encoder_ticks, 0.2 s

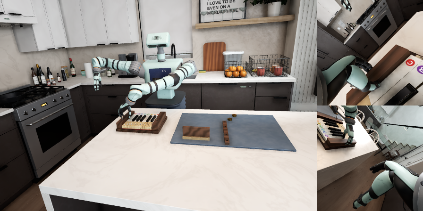R joints 135 119 -118 122 116 -70 33, 408 -392 1121, 0 0 -100, 97 25 0, 81, tips 13 -10 103, 20 89 104, 5 90 105. L joints 93 10 -73 37 137 -72 -33, 567 -117 967, -3 -1 -100, -2 100 -1, 31, tips 13 -18 105, 20 -61 105, 6 -61 105. Torso joints 261. Base. Camera 1672 481 1450, -90 -30 -33, -29 95 -8
3582,3406,711,3440,3367,1249,2424,81,13,-10,103,20,89,104,5,90,105,3106,2161,1212,2465,3610,1229,1674,31,13,-18,105,20,-61,105,6,-61,105,261,0,0,2048

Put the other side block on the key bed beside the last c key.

3583,3406,711,3440,3367,1249,2424,81,12,-10,103,20,89,104,6,90,105,3107,2161,1212,2465,3610,1229,1674,16,14,-30,102,19,-55,104,6,-56,103,261,0,0,2048
